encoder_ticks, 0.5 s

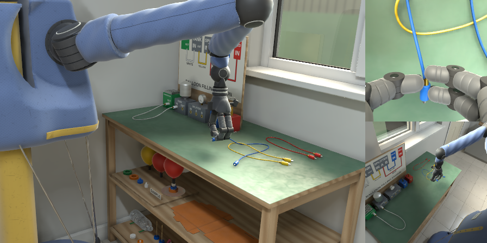R joints 116 48 -126 125 -74 4 -100, 601 -323 54, -3 -12 -99, -13 -98 12, 2, tips 0 -14 158, 15 7 159, -15 13 160. Torso joints 578. Base. Camera -302 -1514 571, 50 82 -29, 86 -51 4
3364,2597,610,3475,1206,2092,910,2,0,-14,158,15,7,159,-15,13,160,578,0,0,2048

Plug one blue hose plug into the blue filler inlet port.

3309,2548,681,3421,1226,2156,1449,0,0,-4,152,15,1,156,-15,4,156,578,0,0,2048
